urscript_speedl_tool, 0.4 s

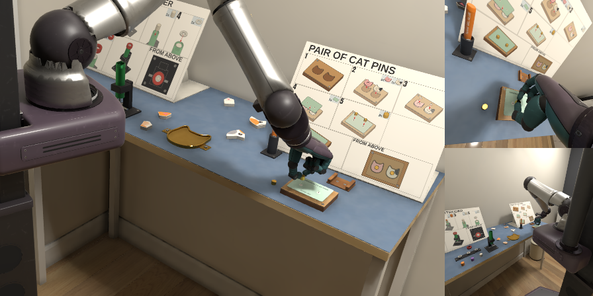R 260 636 1089, 3 100 1, 82 -3 57, 2, tips 18 34 107, 19 55 108, 6 45 62, -10 43 56, -22 42 51. Base. Camera 675, 5 47 88, 99 -11 0

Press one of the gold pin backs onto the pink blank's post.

speedl(in_tool([0.000, 0.005, 0.014, 0.00, 0.00, 0.00]), a=5)
rq_move(255)
set_thumb([0.000, 0.000, 0.000])
set_index([0.000, 0.000, 0.000])
set_middle([0.000, 0.000, 0.000])
set_ring([0.000, 0.000, 0.000])
set_little([0.000, 0.000, 0.000])
set_base([0.000, 0.000, 0.000])
